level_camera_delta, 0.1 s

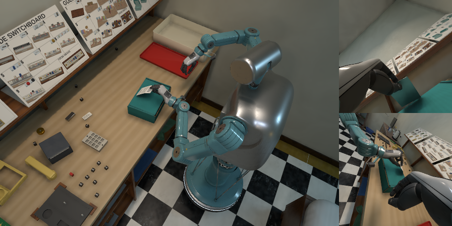R 197 1046 1063, -4 100 -4, -90 -5 -42, 4, tips 15 37 124, 21 56 125, 4 56 125. L -18 1070 932, -76 43 49, 40 90 -16, 0, tips 15 -41 124, 17 -52 125, 7 -45 63. Base. Camera 2017, 7 81 58, 100 -8 0

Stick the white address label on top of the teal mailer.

R457504491498495505499t500500500i500500500m500500500 L510515496500500500500t501494498i501506498m500501501 B500500500
